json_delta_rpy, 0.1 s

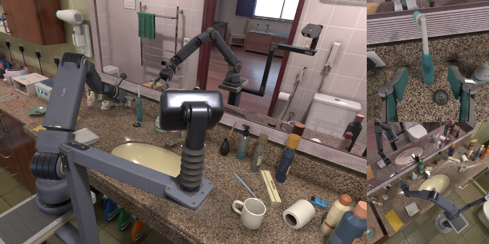R 690 258 1064, 85 -7 -52, -8 -100 -1, 63. Camera -128 -589 1594, 74 46 -49, 56 -82 6

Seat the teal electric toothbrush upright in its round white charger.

{"arm": {"position": {"x": 0.5, "y": -0.1, "z": -0.6}}}
